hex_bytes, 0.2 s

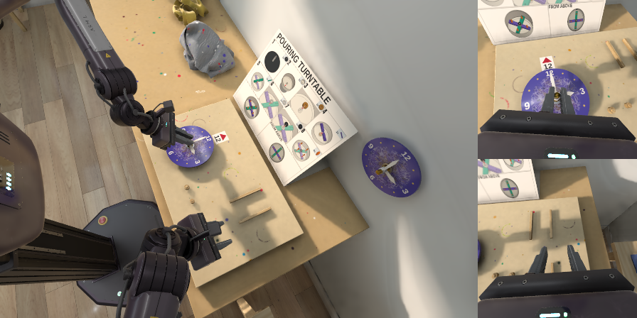R 2 642 90, 56 79 26, 44 0 -90, 39. L -115 682 388, 66 75 8, 12 0 -99, 11. Base. Camera 767, 6 90 43, 100 -7 0

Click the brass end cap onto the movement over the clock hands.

800800800800800800A437E680281F800800800FFD800800800
